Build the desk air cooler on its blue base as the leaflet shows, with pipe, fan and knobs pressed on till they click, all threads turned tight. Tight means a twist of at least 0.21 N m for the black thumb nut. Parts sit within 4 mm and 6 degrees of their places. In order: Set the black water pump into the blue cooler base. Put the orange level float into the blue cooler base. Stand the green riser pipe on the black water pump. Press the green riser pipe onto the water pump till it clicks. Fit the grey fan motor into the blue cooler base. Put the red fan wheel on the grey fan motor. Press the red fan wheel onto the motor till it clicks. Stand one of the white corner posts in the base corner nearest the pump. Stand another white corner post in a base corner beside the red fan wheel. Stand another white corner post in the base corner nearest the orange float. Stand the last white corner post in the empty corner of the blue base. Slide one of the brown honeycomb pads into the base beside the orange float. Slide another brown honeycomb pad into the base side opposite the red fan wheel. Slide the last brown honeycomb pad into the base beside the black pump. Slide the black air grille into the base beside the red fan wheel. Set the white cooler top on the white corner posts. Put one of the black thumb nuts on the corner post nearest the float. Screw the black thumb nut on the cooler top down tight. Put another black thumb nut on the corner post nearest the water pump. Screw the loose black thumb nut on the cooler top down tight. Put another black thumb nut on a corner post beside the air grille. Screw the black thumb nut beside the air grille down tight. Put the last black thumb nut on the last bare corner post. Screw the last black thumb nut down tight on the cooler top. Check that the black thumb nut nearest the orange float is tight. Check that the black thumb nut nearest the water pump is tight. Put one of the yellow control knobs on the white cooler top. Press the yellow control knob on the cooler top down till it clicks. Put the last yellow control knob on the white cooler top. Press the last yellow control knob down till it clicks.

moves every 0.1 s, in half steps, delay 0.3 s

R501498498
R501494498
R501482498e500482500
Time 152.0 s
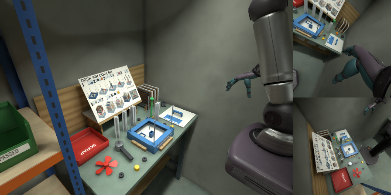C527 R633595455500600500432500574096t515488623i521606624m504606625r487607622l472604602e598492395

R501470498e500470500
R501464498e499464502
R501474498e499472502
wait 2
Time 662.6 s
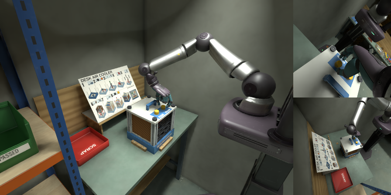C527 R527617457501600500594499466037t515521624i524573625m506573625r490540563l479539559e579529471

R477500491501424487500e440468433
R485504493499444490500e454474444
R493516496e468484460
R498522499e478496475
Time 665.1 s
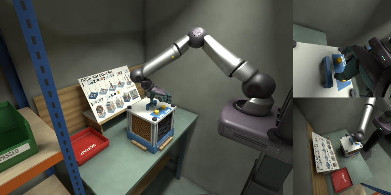C527 R522614455512599503595488528079t515503624i523593625m506600625r491540566l479539560e564522456

R568434450
R556448457
R537468473
hold
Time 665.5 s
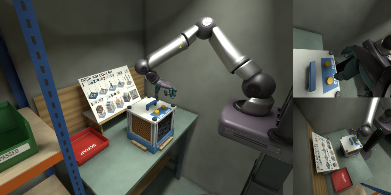C527 R529601448511599503595489528073t515503624i524591625m506591625r491540566l479539560e571511453

hold
hold
hold
hold
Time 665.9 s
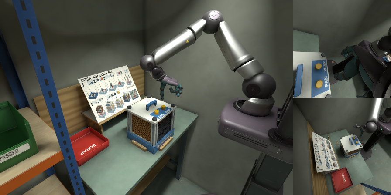C527 R535596444511599503595488528073t515503624i524590625m506591625r491540566l479539560e577505451

hold
R504498500
hold
R506500501
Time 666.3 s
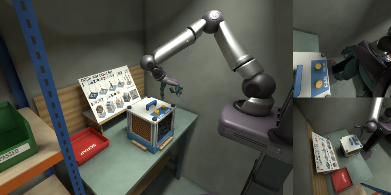C527 R535596444511599503595488528073t515503624i524590625m506591625r491540566l479539560e577505451

R504500500
R504500500
hold
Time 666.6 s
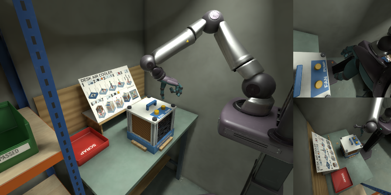C527 R535596444511599503595488528073t515503624i524590625m506591625r491540566l479539560e577505451

hold
hold
hold
hold
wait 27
done
